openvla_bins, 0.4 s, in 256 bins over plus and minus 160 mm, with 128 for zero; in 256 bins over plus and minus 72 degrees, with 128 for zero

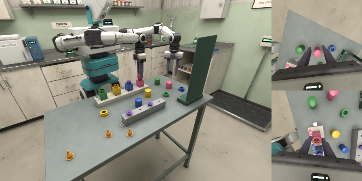R 33 -112 938, 3 87 49, 27 46 -84, 46. L 281 -134 994, 3 87 49, 91 18 -37, 50. Base. Camera 485, -3 -87 -49

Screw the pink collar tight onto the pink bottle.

128 134 131 128 149 139 71 128 128 128 128 128 128 100 128 128 128
